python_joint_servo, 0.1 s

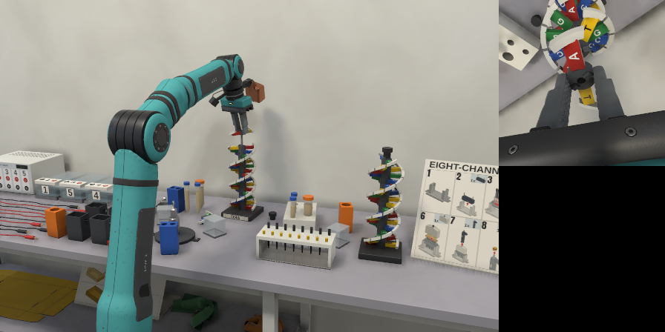R joints -15 8 72 -6 86 22, 763 165 319, 25 -3 -97, 13 99 0, 25. Base. Camera -494 -777 590, 78 57 -25, 58 -81 -1
arm.servo_j([-0.261, 0.148, 1.253, -0.099, 1.502, 0.390])
arm.gripper.move(0.025)
base.move(0.000, 0.000, 0.000)

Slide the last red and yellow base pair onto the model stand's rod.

arm.servo_j([-0.260, 0.145, 1.269, -0.098, 1.489, 0.390])
arm.gripper.move(0.000)
